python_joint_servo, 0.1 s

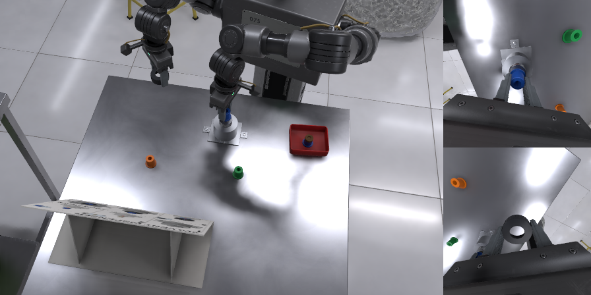R joints 149 34 -124 123 -67 40 -151, 413 -255 168, 0 0 -100, -59 -81 0, 53. L joints 126 -4 -101 102 -69 33 -76, 412 -39 104, 0 0 -100, 100 -8 0, 25. Torso joints 630. Camera 1204 272 1218, -51 -20 -84, -41 91 2
right.servo_j([2.592, 0.594, -2.162, 2.155, -1.166, 0.706, -2.630])
right.gripper.move(0.053)
left.servo_j([2.206, -0.076, -1.755, 1.780, -1.198, 0.569, -1.320])
left.gripper.move(0.025)
torso.move(0.630)

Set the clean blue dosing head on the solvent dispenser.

right.gripper.move(0.042)
left.servo_j([2.206, -0.077, -1.763, 1.788, -1.184, 0.564, -1.398])
left.gripper.move(0.015)
